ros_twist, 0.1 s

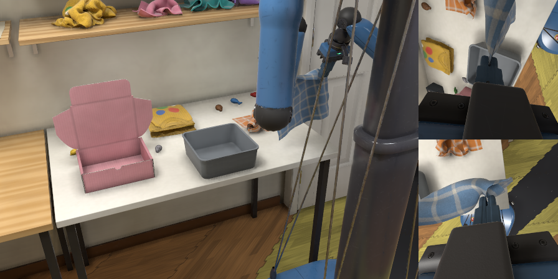R 331 -116 1077, 42 0 -91, 0 -100 0, 2. L 329 82 1075, 40 0 -91, -91 0 -40, 2. Base. Camera -831 763 1584, 82 -31 -48, -37 -93 -3

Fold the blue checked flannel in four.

right_twist: {linear: {x: -0.021, y: -0.004, z: -0.024}, angular: {x: -0.02, y: 0.06, z: 0.01}}
right_gripper: {position: 0.001}
left_twist: {linear: {x: -0.015, y: 0.021, z: -0.020}, angular: {x: -0.01, y: 0.10, z: 0.00}}
left_gripper: {position: 0.000}
cmd_vel: {linear: {x: 0.000, y: 0.000}, angular: {z: 0.00}}
